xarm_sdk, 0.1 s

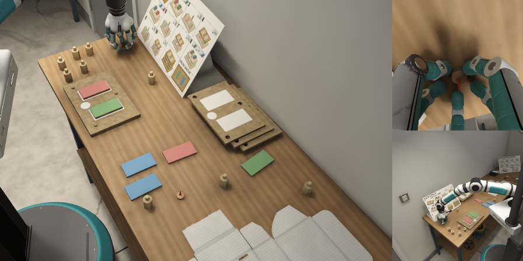R 456 568 23, 0 0 -100, -57 82 0, 37, tips 0 -27 146, 24 -8 147, 16 22 147, -15 22 146, -25 -8 147. Base. Camera 492 -687 984, 14 62 -77, 98 -18 4
arm.set_servo_cartesian([455.6, 567.8, 22.8, -179.9, 0.0, -145.1])
arm.set_gripper_position(199)
arm.move_thumb(0.0, -26.6, 146.4)
arm.move_index(24.4, -7.9, 147.1)
arm.move_middle(15.6, 21.5, 146.6)
arm.move_ring(-15.3, 21.5, 146.5)
arm.move_little(-25.0, -8.0, 146.6)
base.move(0.0, 0.0, 0.0)

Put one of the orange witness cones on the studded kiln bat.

arm.set_servo_cartesian([455.5, 568.1, 13.5, -179.9, 0.1, -144.2])
arm.set_gripper_position(119)
arm.move_thumb(0.0, -17.9, 146.5)
arm.move_index(15.3, -4.9, 146.6)
arm.move_middle(10.4, 13.9, 146.6)
arm.move_ring(-10.2, 14.3, 146.4)
arm.move_little(-16.3, -5.5, 146.5)
